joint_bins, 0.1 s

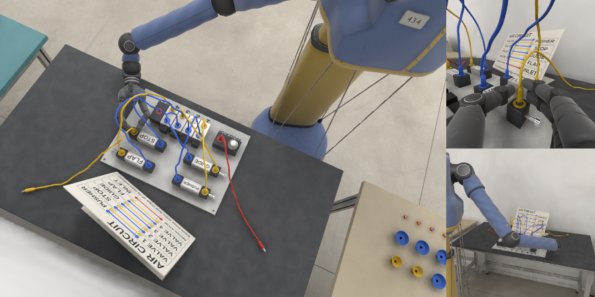R joints -32 33 55 65 -64 41 93, 342 -885 83, 98 18 -9, 18 -98 3, 15, tips 0 -22 177, 15 11 179, -15 22 178. Torso joints 923. Base. Camera 804 -603 1251, -33 7 -94, -8 99 10

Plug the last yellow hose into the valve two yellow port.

128 128 128 128 128 128 128 22 128 128 128 128 130 128 128 128 128 128 128 128 128
